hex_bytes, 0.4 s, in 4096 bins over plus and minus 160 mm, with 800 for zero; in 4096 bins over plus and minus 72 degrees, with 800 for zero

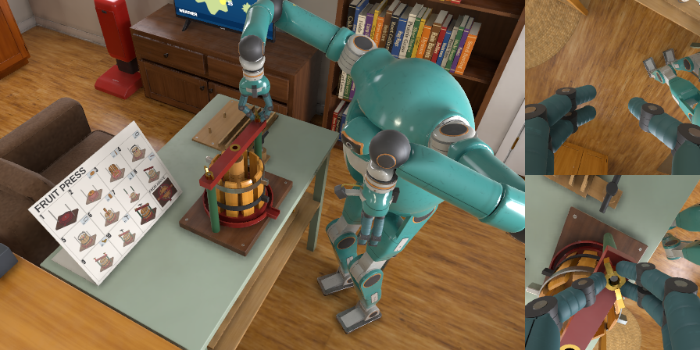R -15 848 1094, 6 100 1, 100 -6 3, 9, tips 0 -14 145, 12 12 146, -12 13 146. L 227 761 582, -1 100 0, 12 0 99, 32, tips 0 25 146, 12 -24 146, -12 -24 147. Base. Camera 1129, 0 71 70, 100 0 0

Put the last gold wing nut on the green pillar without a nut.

81080E7ED8147F77F8E2E8006BD89080091F87A80091586F800800800800800800BF0800800800800800800800800800800800800
